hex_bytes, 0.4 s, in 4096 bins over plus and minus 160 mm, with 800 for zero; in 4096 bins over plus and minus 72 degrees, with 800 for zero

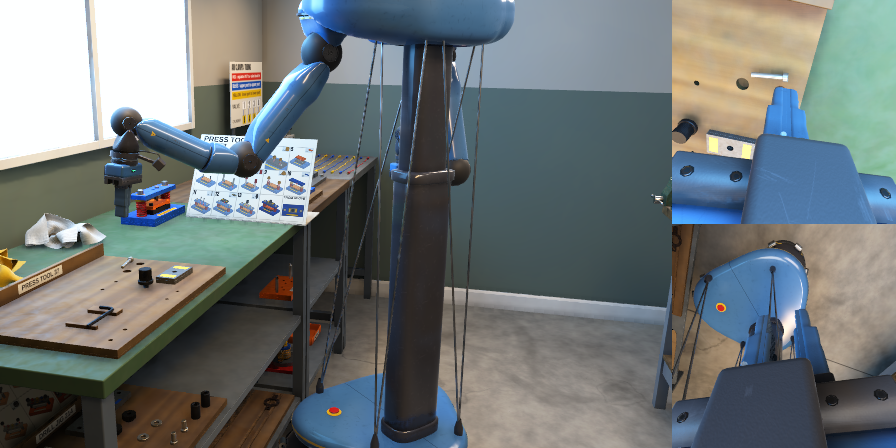R 248 466 2244, 0 100 0, 92 0 38, 21. L -528 378 1576, -10 99 -6, 22 8 97, 0. Base. Camera 1376, 0 24 97, 100 -2 0

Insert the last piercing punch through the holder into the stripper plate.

800800800800800800C5C7CE7EE8987F97F46AFFEB800800800
